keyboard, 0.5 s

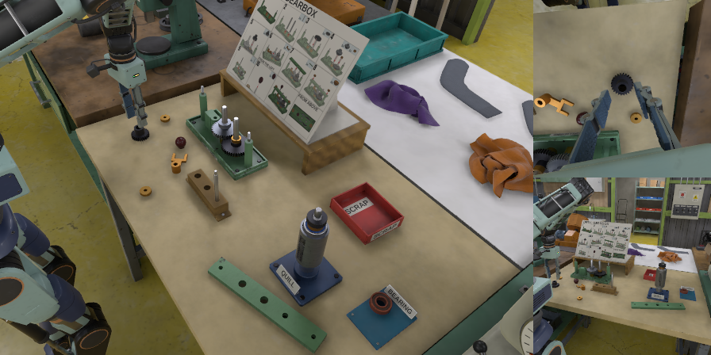R -336 749 975, 0 100 0, -72 0 70, 47. Base. Camera 826, 3 71 70, 100 -5 0

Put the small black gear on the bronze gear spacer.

> f36
